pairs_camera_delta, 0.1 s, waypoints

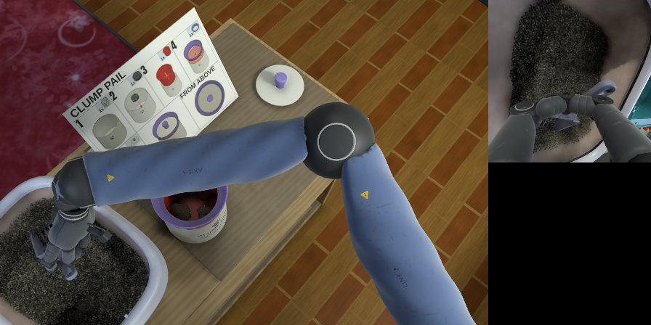R -396 215 1048, -28 65 71, -37 60 -70, 0, tips 0 -2 164, 15 -26 119, -15 32 179. Base. Camera 1173, 0 -40 -92

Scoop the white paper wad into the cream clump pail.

position x=-8 y=+7 z=+18 rotation rx=+6.9 ry=-4.4 rz=+2.5 thumb thumb_x=+0 thumb_y=+5 thumb_z=-2 index index_x=+0 index_y=+0 index_z=-1 middle middle_x=+0 middle_y=-15 middle_z=-4 | base forward=+0 left=+0 turn_left=+0.0
